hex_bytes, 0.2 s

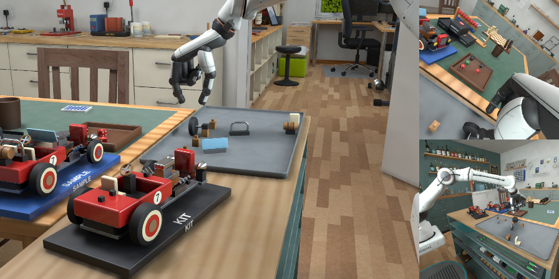R -47 272 1261, 0 100 0, -97 0 24, 21, tips 21 37 177, 21 96 178, 9 62 106, -14 57 94, -31 55 85. Base. Camera 1137, 0 30 95, 100 -1 0

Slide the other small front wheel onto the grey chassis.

8027F982780180080FD8C800800800800800800800800800800800800800800800800800800
